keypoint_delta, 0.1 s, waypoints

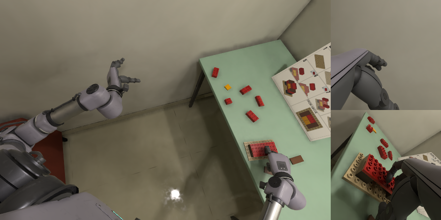R 518 808 56, 29 93 24, 5 -27 96, 25, tips 15 19 108, 24 75 106, 5 43 74, -11 40 66, -27 38 59. L -162 586 419, 51 56 66, 65 25 -72, 96, tips 15 12 123, 26 -106 124, 5 -106 125, -16 -106 122, -40 -102 103. Base. Camera 833, 0 93 36, 100 0 0

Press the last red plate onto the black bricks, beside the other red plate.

R493517497499499497498504489t500500500i500499504m500501499r500500500l500500499 L497500499500501500501501500t500500500i500500500m500500500l500500500 B500500500
